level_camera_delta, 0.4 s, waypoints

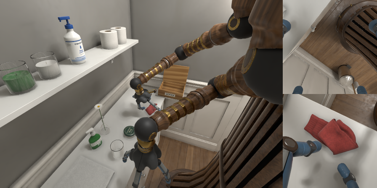R 37 721 875, 28 90 32, -60 43 -68, 55, tips 0 -37 179, 146 0 157, 0 37 179, -145 0 159. L 13 646 305, 0 100 0, 42 0 91, 195, tips 0 110 179, 110 0 179, 0 -110 179, -110 0 179. Base. Camera 789, 0 58 82, 100 1 0

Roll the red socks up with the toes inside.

R517539481500542500501t500499500i499500500m500501499r499500499 L500500500 B500500500
